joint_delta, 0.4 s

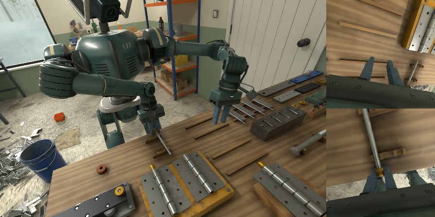R joints 99 -6 -116 110 -99 65 -63, 296 73 18, 15 0 -99, 1 -100 0, 18. L joints 70 64 -67 102 91 -83 36, 467 289 111, 9 -25 -96, -1 -97 25, 32. Torso joints 401. Base. Camera 820 -66 509, -77 28 -57, 41 91 -10

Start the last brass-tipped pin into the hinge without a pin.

R529504528498543512477482 L499500500500500501500500 B500500500
